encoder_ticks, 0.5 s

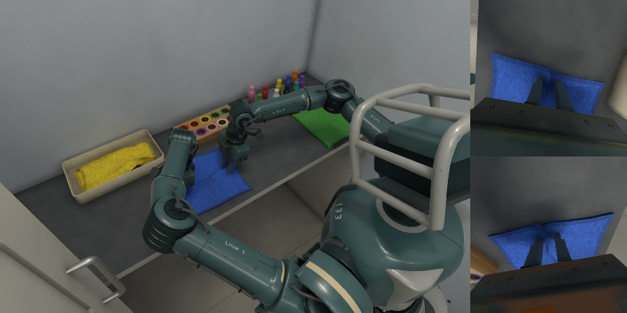R joints 100 12 -99 77 -74 72 -17, 513 38 17, 5 26 -97, -99 17 0, 24. L joints 114 27 -123 79 -77 83 125, 549 224 17, 4 26 -97, 99 -17 0, 23. Torso joints 246. Base. Camera 26 445 781, 49 -45 -75, -68 -73 -2
3191,2185,925,2921,1205,2863,1850,24,3347,2354,651,2948,1175,2997,3470,23,246,0,0,2048

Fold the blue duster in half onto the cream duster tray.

3186,2185,922,2921,1202,2859,1850,18,3344,2356,649,2952,1172,2991,3473,17,245,0,0,2048
